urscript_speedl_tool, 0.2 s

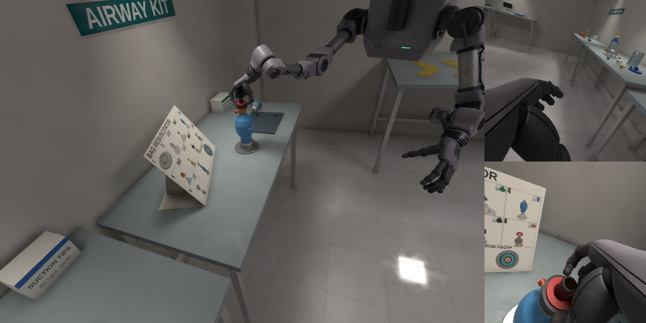R -50 409 993, -8 99 -12, -81 1 59, 35, tips 15 12 113, 24 81 114, 5 44 72, -11 41 65, -27 38 58. L 493 520 558, -76 64 12, 15 -1 99, 96, tips 15 26 117, 27 -119 116, 5 -119 117, -17 -119 114, -42 -113 95. Base. Camera 654, -7 60 80, 99 12 0

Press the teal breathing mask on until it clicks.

speedl(in_tool([0.006, -0.001, -0.054, 0.00, 0.00, 0.00]), a=5) # right
rq_move(161) # right
set_thumb([0.000, 0.000, 0.000]) # right
set_index([0.000, 0.000, 0.000]) # right
set_middle([0.000, 0.000, 0.000]) # right
set_ring([0.000, 0.000, 0.000]) # right
set_little([0.001, -0.001, 0.005]) # right
speedl(in_tool([0.000, 0.000, 0.000, 0.00, 0.00, 0.00]), a=5) # left
rq_move(0) # left
set_thumb([0.000, 0.000, 0.000]) # left
set_index([0.000, 0.000, 0.000]) # left
set_middle([0.000, 0.000, 0.000]) # left
set_ring([0.000, 0.000, 0.000]) # left
set_little([0.000, 0.000, 0.000]) # left
set_base([0.000, 0.000, 0.00])
